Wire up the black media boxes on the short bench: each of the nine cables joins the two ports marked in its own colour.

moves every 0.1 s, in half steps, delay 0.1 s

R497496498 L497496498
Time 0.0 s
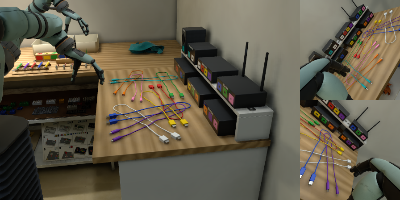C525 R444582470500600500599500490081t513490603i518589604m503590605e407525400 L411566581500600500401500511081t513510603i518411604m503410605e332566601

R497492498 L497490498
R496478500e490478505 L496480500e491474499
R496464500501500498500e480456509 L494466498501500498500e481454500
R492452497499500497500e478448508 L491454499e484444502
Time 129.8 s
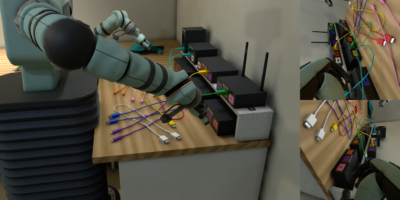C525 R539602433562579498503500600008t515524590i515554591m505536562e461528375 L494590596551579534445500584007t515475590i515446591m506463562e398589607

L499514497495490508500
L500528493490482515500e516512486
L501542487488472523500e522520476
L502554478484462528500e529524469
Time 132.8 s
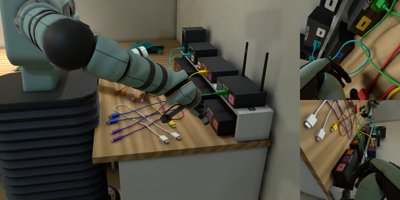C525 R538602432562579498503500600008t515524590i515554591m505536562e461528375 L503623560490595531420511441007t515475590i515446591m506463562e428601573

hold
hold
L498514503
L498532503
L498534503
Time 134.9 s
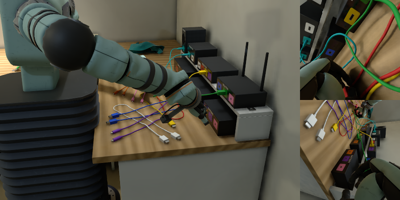C525 R538602432562579498503500600008t515524590i515554591m505536562e461528375 L503632560491595530419510442000t514472590i516454591m506463562e428601577

Li500504500
Li500501500
Lt501495499i500503498m500500499
Lt502490496i502508495m500500497
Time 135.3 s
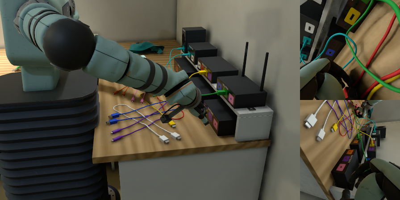C525 R538602432562579498503500600008t515524590i515554591m505536562e461528375 L503632560491595530419511442000t514473589i516457591m506463562e428601577

Lt502486494i502511492
Li502511493m500500497
L497498501m500500497
L499492502i502512493
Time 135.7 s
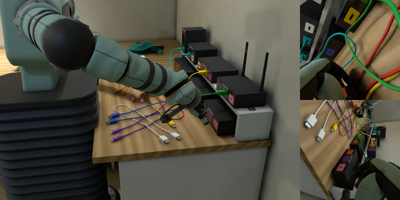C525 R538602432562579498503500600008t515524590i515554591m505536562e461528375 L503632560491595530419511442000t514471589i517458590m506463559e428601577

L499484502t502487494m500500497e506498502
L497474501t502490496i502509495
L497468501t501493498i501506497m500500498
L497468501m500500498
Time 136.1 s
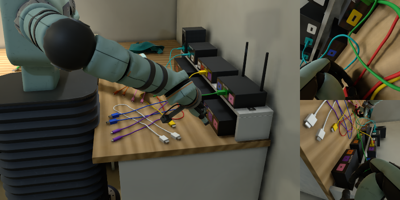C525 R539602432562579498503500600008t515524590i515554591m505536562e461528375 L503629560491595530419510442000t514471590i516458591m506463556e428601577

L497478501m500500498
Lm500500498
hold
hold
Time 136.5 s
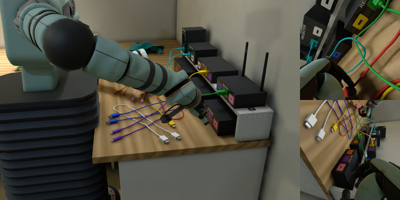C525 R538602432562579498503500600008t515524590i515554591m505536562e461528375 L503625560491595530419510442000t514471591i516458592m506463553e428601575

hold
L503466499500508500500
L506436494500520500500e518492509
L514436485499540502500e527480536
L524450482499556502500t502491496i502508494m500499500e534466565
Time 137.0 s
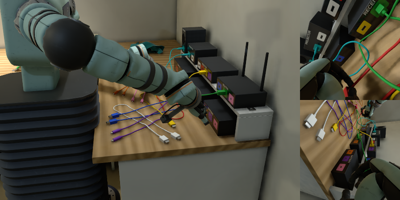C525 R538602432562579498503500600008t515524590i515554591m505536562e461528375 L504618559493595531415510448000t514471591i516458592m506463553e429600576

L526462478499564502500t502490495i502509493e536454580
L527470477499568502500t502488494i502511492
L527474477499568502500t503487493i503512491
L527474477499568502500t503486493i503513491
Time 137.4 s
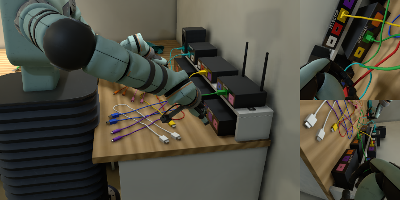C525 R538602432562579498503500600008t515524590i515554591m505536562e461528375 L510610554506595531401509492000t514471590i516458592m506462553e437591592

L525474476499568502500t503485492i503513490
L525474476499568502500
L527474477499568502500
L528474475499568502500
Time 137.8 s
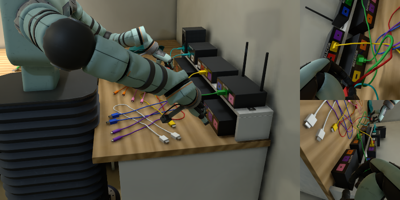C525 R538602432562579498503500600008t515524590i515554591m505536562e461528375 L517605548519595525409507541000t514470590i516458592m506462553e442579604

L528476475499568502500
L530476476499568502500
L533476478499568502500
L539482480500564500500
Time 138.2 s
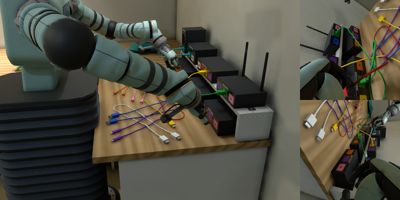C525 R538602432562579498503500600008t515524590i515554591m505536562e461528375 L524600542528595514441505581000t514470590i516458592m506462553e449567609

L554496487498550499500
L565512494498532499500
L559514500500516500500
L544506505
